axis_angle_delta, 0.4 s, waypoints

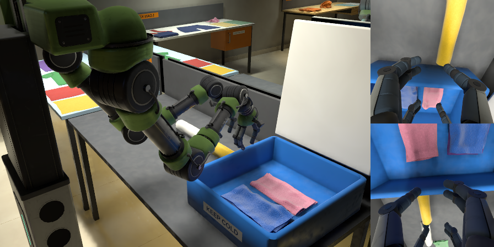R 661 -63 987, 0 1 -100, -100 1 0, 44, tips 0 -31 145, 12 30 147, -12 30 147. L 661 72 987, 0 0 -100, 100 -1 0, 44, tips 0 31 145, 12 -30 146, -12 -30 146. Base. Camera -231 -895 1644, 52 74 -42, 80 -59 -4

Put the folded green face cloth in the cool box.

right position: 0.0 0.1 0.0; rotation: -1.00 0.07 0.01 0.1; thumb: 0.0 0.0 0.0; index: 0.0 0.1 0.0; middle: 0.0 0.0 0.0
left position: 0.0 0.1 0.0; rotation: -1.00 0.08 0.01 0.1; gripper: 4.4; thumb: 0.0 0.0 0.0; index: 0.0 0.0 0.0; middle: 0.0 0.0 0.0
base: 0.0 11.1 -0.1
